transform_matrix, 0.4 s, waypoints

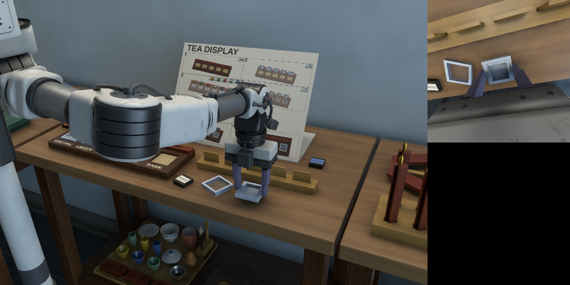R 569 -346 831, 0 0 -100, 17 -99 0, 57. Base. Camera -128 -781 1377, 70 54 -46, 59 -80 -4
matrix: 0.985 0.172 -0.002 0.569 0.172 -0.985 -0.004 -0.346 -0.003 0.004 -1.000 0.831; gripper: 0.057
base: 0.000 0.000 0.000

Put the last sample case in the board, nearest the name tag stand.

matrix: 0.985 0.171 0.000 0.572 0.171 -0.985 -0.002 -0.282 0.000 0.002 -1.000 0.871; gripper: 0.048
